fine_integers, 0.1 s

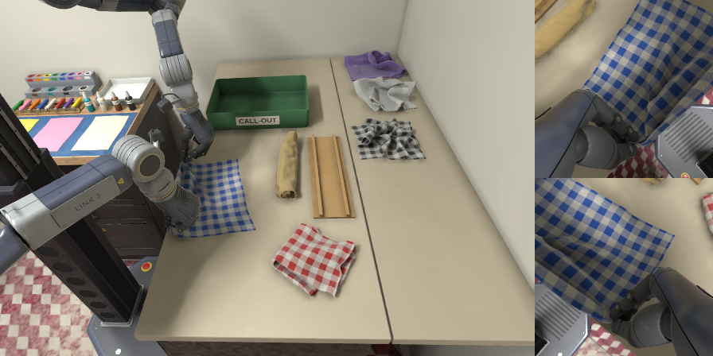R 323 -123 49, -52 6 -85, 85 18 -50, 0, tips 15 38 125, 25 50 126, 7 53 126, -10 43 56, -22 42 51. L 316 101 55, -51 -5 -86, -85 19 50, 0, tips 15 -36 126, 25 -48 125, 5 -48 125, -10 -43 56, -22 -42 51. Base. Camera 602 -599 641, -8 71 -70, 100 4 -7
32329,-12315,4863,-17180,-20264,4145,0,1523,3778,12506,2487,4953,12551,695,5274,12553,-1021,4307,5589,-2191,4170,5058,31564,10146,5462,17091,-20425,-4217,0,1538,-3595,12568,2498,-4829,12502,491,-4830,12496,-1006,-4331,5581,-2190,-4192,5104,0,0,0

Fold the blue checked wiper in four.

31585,-12294,4046,-16962,-20158,4403,0,1723,5878,11706,2118,4012,12138,579,4438,12128,-1043,4328,5658,-2153,4172,5046,30720,10172,4647,16849,-20313,-4431,0,1703,-5882,11751,2091,-3875,12154,501,-4085,12049,-1018,-4358,5559,-2124,-4104,5155,-1,-3,3
